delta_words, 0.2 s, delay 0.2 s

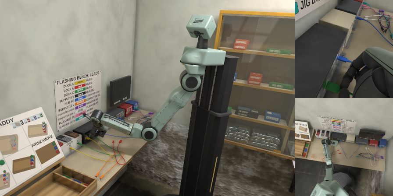R -320 783 1392, -38 92 5, 46 14 87, 0, tips 22 45 129, 26 63 131, 8 54 76, -14 52 68. Base. Camera 817, 2 31 95, 100 -7 0

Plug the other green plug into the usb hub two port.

R left 5 up 1 away 2 tipaway 0t501506497i501494497m500500500r500500500
